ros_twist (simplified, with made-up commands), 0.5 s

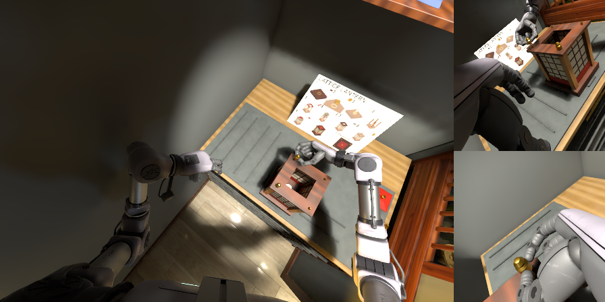R 465 -249 262, -32 79 -53, 95 27 -18, 5, tips 15 29 109, 22 55 110, 5 45 65, -12 42 57, -28 40 52. L 329 89 323, -4 -18 -98, -51 85 -13, 63, tips 15 -7 124, 24 -86 126, 5 -86 126, -11 -40 66, -27 -38 59. Base. Camera 215 7 879, 36 5 -93, 13 -99 0

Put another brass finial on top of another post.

right_twist: {linear: {x: -0.001, y: 0.000, z: -0.006}, angular: {x: 0.00, y: 0.02, z: 0.00}}
right_gripper: {position: 0.000}
right_thumb: {thumb_x: 0.000, thumb_y: 0.000, thumb_z: 0.000}
right_index: {index_x: 0.000, index_y: 0.000, index_z: 0.000}
right_middle: {middle_x: 0.000, middle_y: -0.002, middle_z: 0.002}
right_ring: {ring_x: 0.000, ring_y: -0.001, ring_z: 0.004}
right_little: {little_x: 0.000, little_y: 0.000, little_z: 0.000}
left_twist: {linear: {x: 0.000, y: 0.000, z: 0.000}, angular: {x: 0.00, y: 0.00, z: 0.00}}
left_gripper: {position: 0.064}
left_thumb: {thumb_x: 0.000, thumb_y: 0.000, thumb_z: 0.000}
left_index: {index_x: 0.000, index_y: 0.000, index_z: 0.000}
left_middle: {middle_x: 0.000, middle_y: 0.000, middle_z: 0.000}
left_ring: {ring_x: 0.000, ring_y: 0.000, ring_z: 0.000}
left_little: {little_x: 0.000, little_y: 0.000, little_z: 0.000}
cmd_vel: {linear: {x: 0.000, y: 0.000}, angular: {z: 0.000}}
